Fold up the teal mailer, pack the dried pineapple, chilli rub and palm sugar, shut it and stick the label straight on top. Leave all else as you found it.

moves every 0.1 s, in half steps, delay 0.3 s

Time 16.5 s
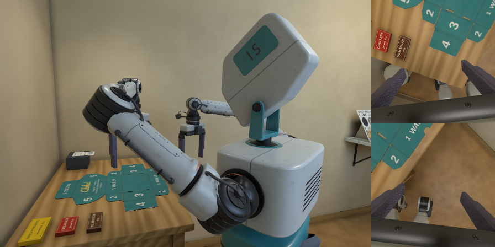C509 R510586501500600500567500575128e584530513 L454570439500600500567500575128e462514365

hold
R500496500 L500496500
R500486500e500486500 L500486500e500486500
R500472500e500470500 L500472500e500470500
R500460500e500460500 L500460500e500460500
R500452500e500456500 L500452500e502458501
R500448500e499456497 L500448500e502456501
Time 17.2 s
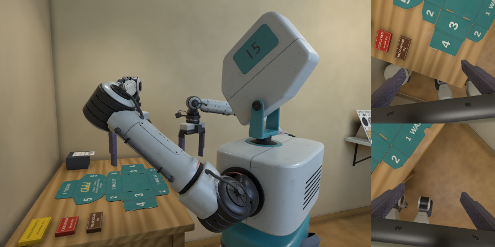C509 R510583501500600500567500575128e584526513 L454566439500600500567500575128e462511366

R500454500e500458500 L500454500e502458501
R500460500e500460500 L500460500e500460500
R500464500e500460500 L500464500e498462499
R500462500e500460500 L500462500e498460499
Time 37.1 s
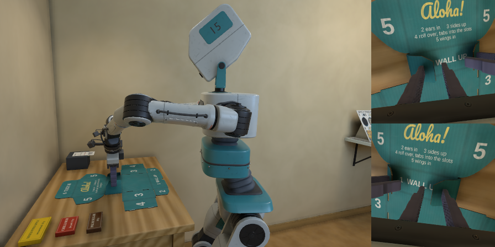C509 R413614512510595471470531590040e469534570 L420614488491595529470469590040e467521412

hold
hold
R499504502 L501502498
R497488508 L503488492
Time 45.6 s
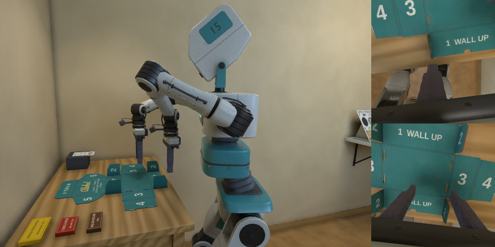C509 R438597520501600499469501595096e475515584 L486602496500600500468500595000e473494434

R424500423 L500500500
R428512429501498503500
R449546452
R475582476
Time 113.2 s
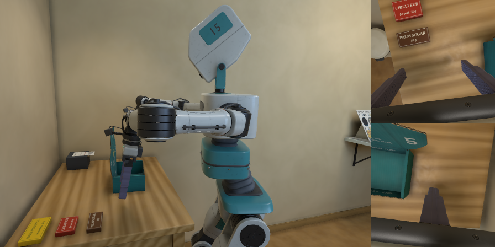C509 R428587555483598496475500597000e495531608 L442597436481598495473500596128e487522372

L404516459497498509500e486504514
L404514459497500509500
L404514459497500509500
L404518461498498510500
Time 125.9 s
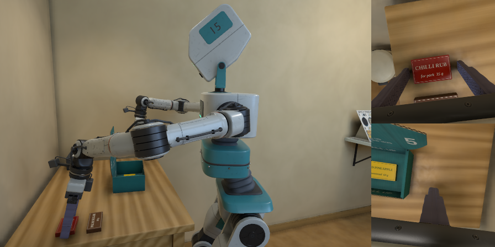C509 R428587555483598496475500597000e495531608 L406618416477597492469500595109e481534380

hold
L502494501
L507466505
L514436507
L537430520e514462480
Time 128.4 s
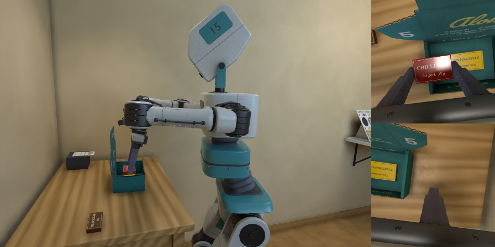C509 R428587555483598496475499597000e495532608 L438595491478597493474501596085e465523425

L493500519501502503500
hold
hold
hold
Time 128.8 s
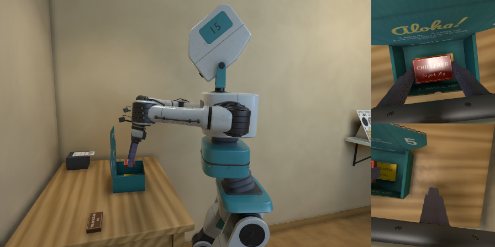C509 R428587555483598496475500597000e495532608 L434595508478597493474501597085e466523439

hold
L498500499
hold
L498500499
hold
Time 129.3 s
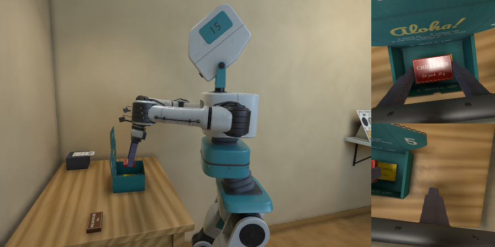C509 R428587555483598496475500597000e495532608 L433595507477597494475500597085e466523439

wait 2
L500534500
L500566500
L500572500
L499558502
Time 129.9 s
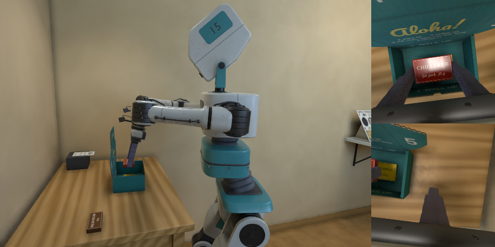C509 R428587555483598496475500597000e495532608 L433598507477597494475500597085e466525439

L500546500
L500534500
L500520500
hold
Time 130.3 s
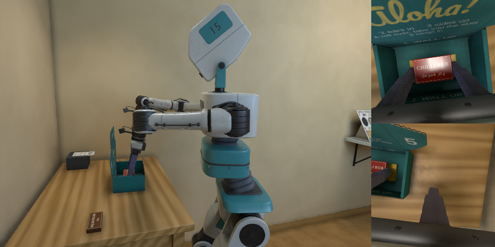C509 R428587555483598496475500597000e495532608 L433611507477597494475500597085e467533440

hold
hold
hold
hold
L502498501
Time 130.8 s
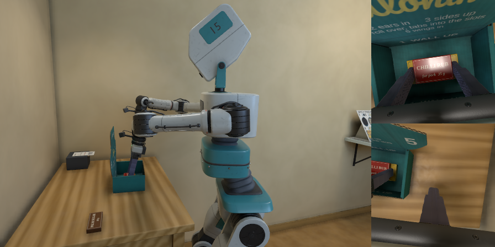C509 R428587555483598496475500597000e495532608 L433614507477597494475500597085e467534440

hold
hold
hold
L500500500500500500527
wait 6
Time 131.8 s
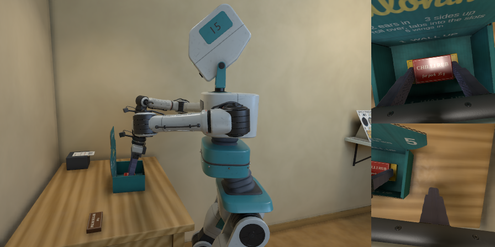C509 R428587555483598496475500597000e495532608 L433614508477597494475500597091e467534440

hold
L501480498
L500444494e496464488
L503424480
L511424457
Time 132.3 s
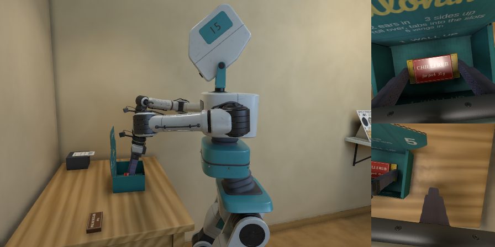C509 R428587555483598496475500597000e495532608 L433613507477597494475500597112e467533440

L518444434501498498500
L521468414
L526488401499498497500e505486400
L527496397499498496500e512488402
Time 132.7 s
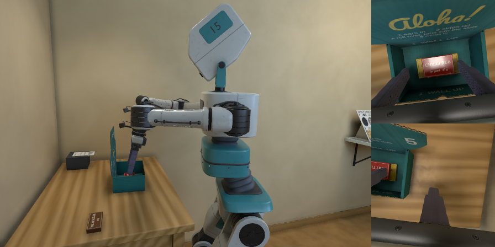C509 R428587555483598496475500597000e495531608 L435598501476597494475500597112e465525429

Re500500500 L527500397e520496399
L525502396499498496500e526500399
L525500396e534496402
L528504395499498497500e542498407
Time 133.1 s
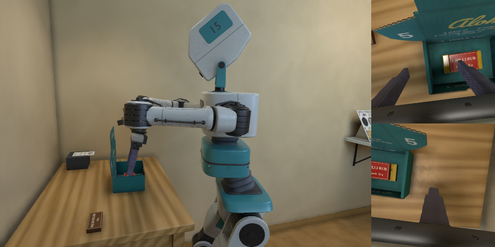C509 R428587555483598496475500597000e495532608 L441595480478597495473499596112e468523407

L523502396499498497500e549500407
L517502395499498496500e555504414
L498508399499498496500e555504426
L475522406e548512443
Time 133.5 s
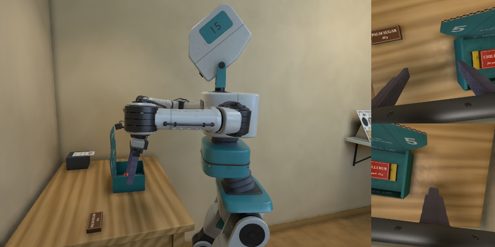C509 R428588555483598496475500597000e495531608 L446596458479598495472499596112e477523385

L448526419499498497500e536508460
L431534432499496497500
L418534445
L414536449501498498500
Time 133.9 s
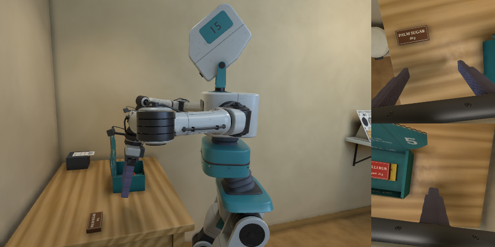C509 R428587555483598496475500597000e495531608 L444598437482598495471500596112e488524372

L433528461
L468514482
hold
hold
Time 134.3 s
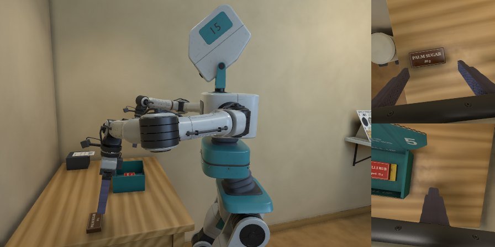C509 R428587555483598496475500597000e495531608 L427606424484599495469500595112e487528373

hold
hold
L504520499500498500512
L508540496
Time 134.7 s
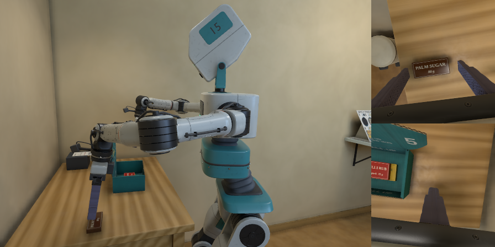C509 R428587555483598496475500597000e495531608 L425607423484599495470500595112e487528373

L506544496
L503536497
L502530501
L500526500
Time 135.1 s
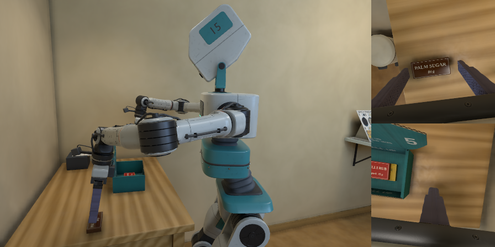C509 R428587555483598496475500597000e495531608 L426612423484599495469500595112e487531373

L500516500
hold
L500500500
hold
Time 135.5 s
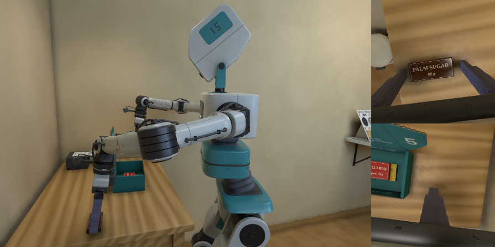C509 R428587555483598496475500597000e495531608 L426618423484599495469500595124e487533373

L500500500500500500474
Le497494503
hold
hold
hold
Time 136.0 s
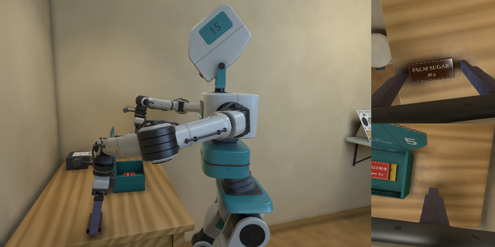C509 R428587555483598496475500597000e495531608 L426619423484599495469500595124e487533373

L500500500500500500500
L500496500
L505468504
L512438509
L527428518
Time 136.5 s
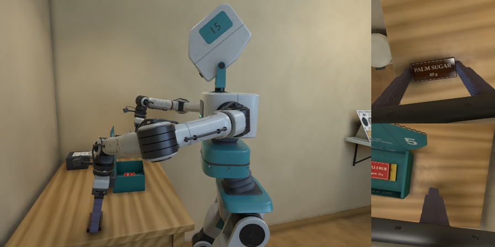C509 R428587555483598496475500597000e495531608 L426618422484599494469500595100e486532373

L543432528
Re500500500 L560444539e507472494
L571458551500502500500e500478500
L568468565e486482514
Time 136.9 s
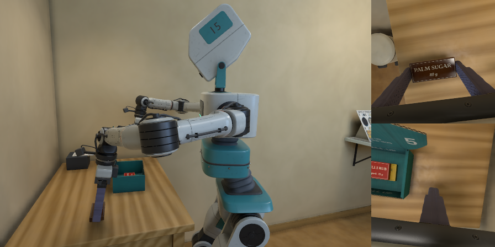C509 R428587555483598496475500597000e495531608 L430606426484598494469500595100e488527371

L557474578501502498500
L535482591501502498500
L512488600
L493494602501502498500
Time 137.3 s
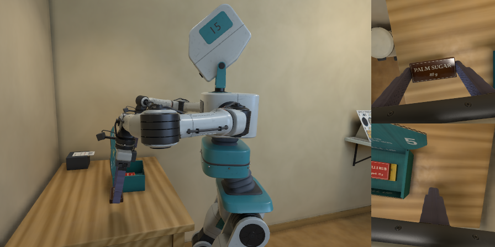C509 R428587555483598496475499597000e495531608 L444597438483598495470500595100e485523374

L480498601500504500500e448498590
L476500600e456498592
L474500599e464500593
L474500601502502501500e471502598
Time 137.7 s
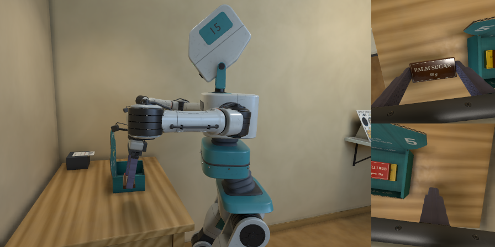C509 R428587555483598496475499597000e495531608 L446595459484599495471500596100e473523392

L472498600502504501500e478502594
L474500599e485500599
L474500599
L472498600502502501500
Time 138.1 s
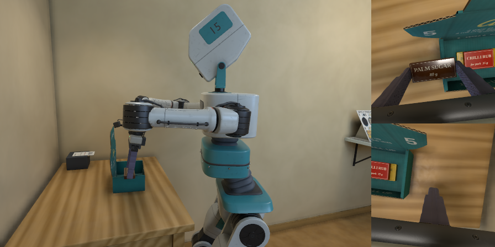C509 R428587555483598496475499597000e495531608 L440595481484599494473501596100e466523414

L475498593
L485500558501502503500
hold
hold
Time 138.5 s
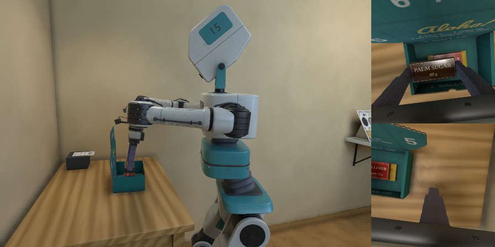C509 R428587555483598496475499597000e495531608 L435595503484599495474501596100e466524436

hold
hold
hold
L500526500
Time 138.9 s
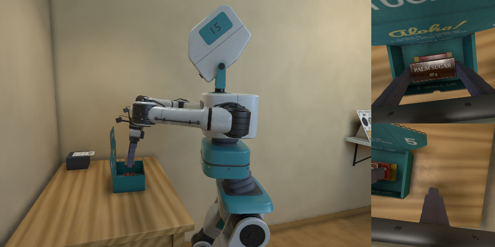C509 R428587555483598496475499597000e495531608 L434595507483598495474500597100e466524439

L500552500
L499558502
L498546499
L500536500e501514503
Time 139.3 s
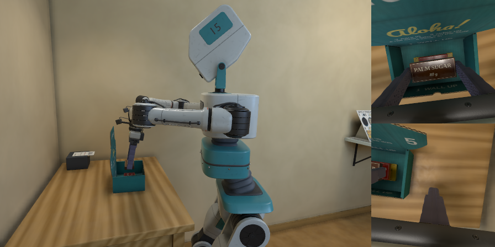C509 R428587555483598496475500597000e495531608 L434601507483598495475500597100e466527439

L500528500e501508503
L500516500
hold
hold
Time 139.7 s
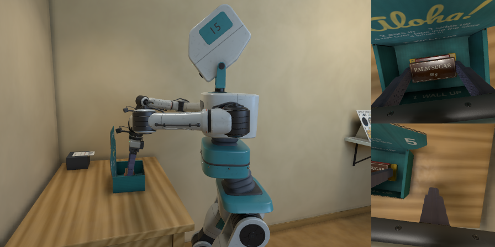C509 R428587555483598496475500597000e495531608 L433609507483598495474500597100e466531440

L500500500500500500512
hold
hold
hold
L500496500
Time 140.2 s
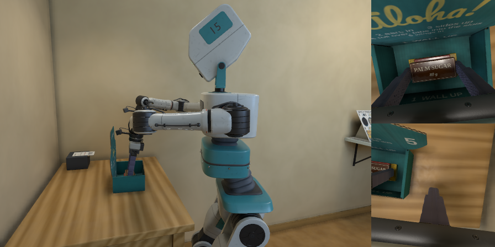C509 R428587555483598496475500597000e495531608 L433610507483598495474500597112e466532440

L500470500
L500442500
L500428500
L500434500
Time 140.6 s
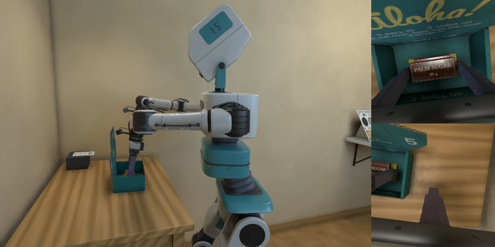C509 R428587555483598496475500597000e495531608 L433607507483598495474500597112e466531439

L500460500
L500486500
hold
hold
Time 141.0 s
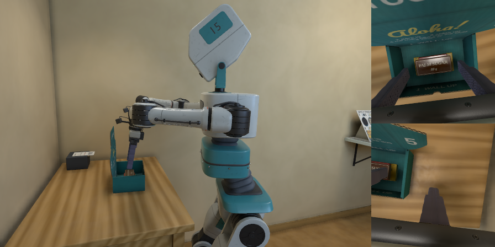C509 R428587555483598496475500597000e495531608 L433595507483598496474500597112e466524439

L503496469501502503460e496490458
R502502494499500502500 L506490436502504505460e493484419
R509508465498500510500 L507486422504504508460e497486403
R517518436496500518500 L508484424504504508500e502490411
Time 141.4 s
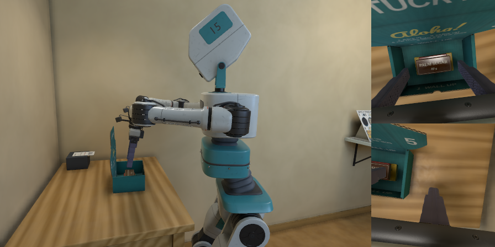C509 R428587555483598496475500597000e495531608 L434594505482598496475500597112e466524436

R521522425494500521500 L508486424502504507460e509490412
R519522426494500523500 L508486424502504507460e514486414
R517534440494500517500 L508486424502504507460
R513546460497500509500 L508486424504504508460
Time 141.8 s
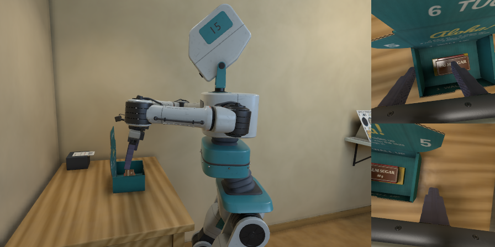C509 R431590544472596494475499597000e495533608 L435591488476597500479495598072e466521415

R505540481 L508486426504504508460
R502530494 L503486427502504507462
R499524502 L490486435502506507500
R499524502 L473488445504506506500
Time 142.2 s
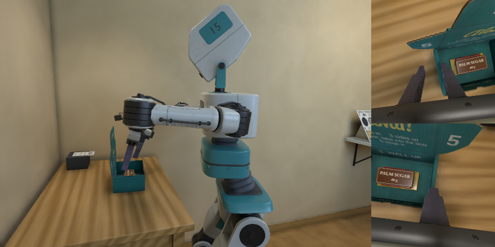C509 R434598534463593491475499597000e494538607 L437588472470595503482491598019e472519396

R499526502 L453492466505508504500
L443496488505510504500e511500483
L459498506504506501500
L484500515502502501500
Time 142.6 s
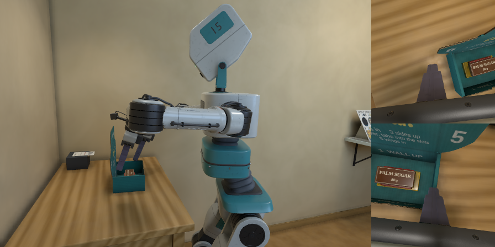C509 R434599534462592491475499597000e494539607 L432585460465593508488487598000e478520383

L505502517
L518502515
L527500520
L530500528
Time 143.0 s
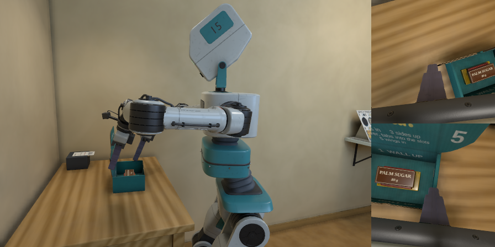C509 R434599534462592491475499597000e494539607 L428584462465593511491485598000e478520384

L527502536
R499526504499500497500 L525504543
L518504549503496499500
L511504553505490498500
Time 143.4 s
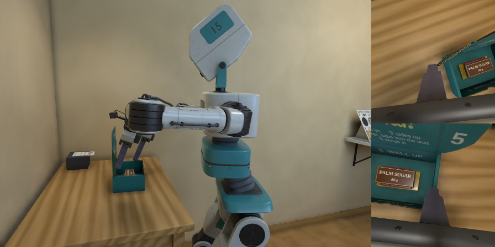C509 R434599534462592491475499597000e494539607 L435584466464593510490486598000e476520387

L499508555503488497500e476496555
R501526503 L488512555499488497500
L478516554494486500500
L473520550491484501500
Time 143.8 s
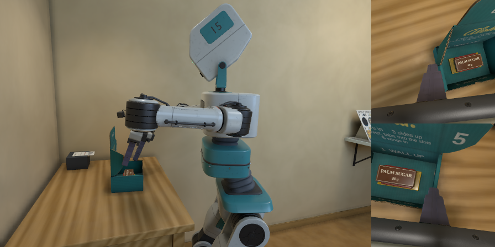C509 R434599534462592491475500597000e495539607 L438585476465593510485484598000e472519396

L470522542486488508500
L464522534483496513500
L459518525482500508500
L458514517487500502500
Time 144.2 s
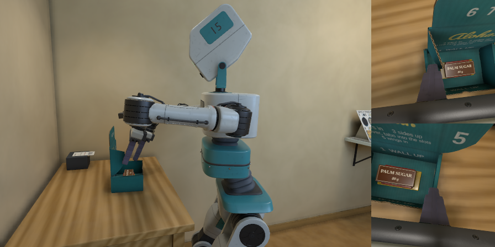C509 R434599534462592491475500597000e494539607 L433588487463593499475491596000e467519413

L464510506492500499500
L472508500
L482504498
L496502501
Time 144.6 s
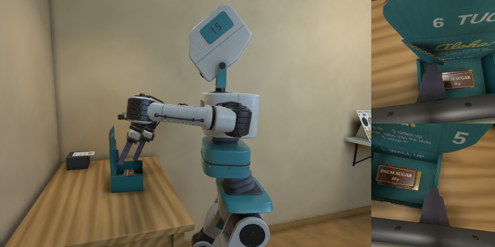C509 R434599534462592490475500597000e494539607 L425591490460591489475500597000e465520425

L524492509e501486503
L553480519
L565474526
L561476525
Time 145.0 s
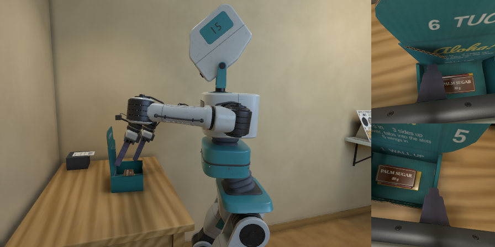C509 R434599534462592491475500597000e494539607 L426591491460591489475500597000e466519425

L538488514
L511498504
hold
hold
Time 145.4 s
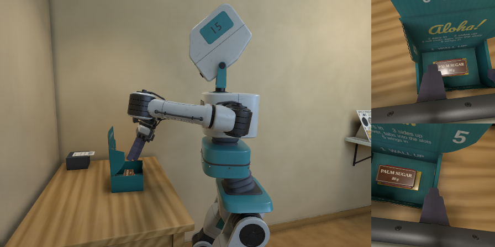C509 R434599534462592490475500597000e494539607 L438585495459590489475500597000e466517428

hold
hold
L495504502
L495506502
